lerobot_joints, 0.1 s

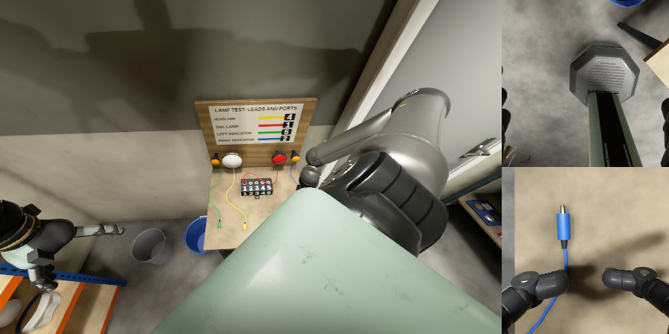R joints 18 90 -75 113 -42 -4 45, 182 -431 881, -18 22 -96, 52 85 10, 25, tips 0 -22 129, 23 102 130, 0 20 130, -23 103 129. L joints 119 39 -114 121 -74 16 -100, 451 179 1184, 0 0 -100, 0 -100 0, 126, tips 0 76 145, 23 -74 147, 0 -74 147, -23 -74 147. Torso joints 914. Base. Head -43 52. Camera 108 -54 1634, 45 -43 -79, -69 -73 0
{"right_j1.pos": 18.3, "right_j2.pos": 90.3, "right_j3.pos": -75.0, "right_j4.pos": 113.2, "right_j5.pos": -42.4, "right_j6.pos": -4.4, "right_j7.pos": 45.2, "right_grip.pos": 19, "right_thumb_x.pos": 0.0, "right_thumb_y.pos": -21.8, "right_thumb_z.pos": 128.7, "right_index_x.pos": 23.0, "right_index_y.pos": 101.9, "right_index_z.pos": 129.9, "right_middle_x.pos": 0.0, "right_middle_y.pos": 20.4, "right_middle_z.pos": 130.3, "right_ring_x.pos": -23.0, "right_ring_y.pos": 102.7, "right_ring_z.pos": 129.1, "left_j1.pos": 118.9, "left_j2.pos": 39.1, "left_j3.pos": -114.0, "left_j4.pos": 121.4, "left_j5.pos": -74.2, "left_j6.pos": 16.2, "left_j7.pos": -100.1, "left_grip.pos": 100, "left_thumb_x.pos": 0.0, "left_thumb_y.pos": 75.8, "left_thumb_z.pos": 144.9, "left_index_x.pos": 23.0, "left_index_y.pos": -74.1, "left_index_z.pos": 146.5, "left_middle_x.pos": 0.0, "left_middle_y.pos": -74.1, "left_middle_z.pos": 146.5, "left_ring_x.pos": -23.0, "left_ring_y.pos": -74.1, "left_ring_z.pos": 146.5, "t1.pos": 914.4, "forward.pos": 0.0, "left.pos": 0.0, "turn_left.pos": 0.0, "pan.pos": -43.4, "tilt.pos": 51.7}

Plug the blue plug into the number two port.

{"right_j1.pos": 18.4, "right_j2.pos": 87.4, "right_j3.pos": -74.6, "right_j4.pos": 108.2, "right_j5.pos": -48.5, "right_j6.pos": 0.1, "right_j7.pos": 47.1, "right_grip.pos": 19, "right_thumb_x.pos": 0.0, "right_thumb_y.pos": -21.7, "right_thumb_z.pos": 128.7, "right_index_x.pos": 23.0, "right_index_y.pos": 103.0, "right_index_z.pos": 129.2, "right_middle_x.pos": 0.0, "right_middle_y.pos": 20.7, "right_middle_z.pos": 130.2, "right_ring_x.pos": -23.0, "right_ring_y.pos": 102.9, "right_ring_z.pos": 129.3, "left_j1.pos": 118.9, "left_j2.pos": 39.1, "left_j3.pos": -114.0, "left_j4.pos": 121.4, "left_j5.pos": -74.2, "left_j6.pos": 16.2, "left_j7.pos": -100.1, "left_grip.pos": 100, "left_thumb_x.pos": 0.0, "left_thumb_y.pos": 75.8, "left_thumb_z.pos": 144.9, "left_index_x.pos": 23.0, "left_index_y.pos": -74.1, "left_index_z.pos": 146.5, "left_middle_x.pos": 0.0, "left_middle_y.pos": -74.1, "left_middle_z.pos": 146.5, "left_ring_x.pos": -23.0, "left_ring_y.pos": -74.1, "left_ring_z.pos": 146.5, "t1.pos": 914.4, "forward.pos": 0.0, "left.pos": 0.0, "turn_left.pos": 0.0, "pan.pos": -43.4, "tilt.pos": 51.7}
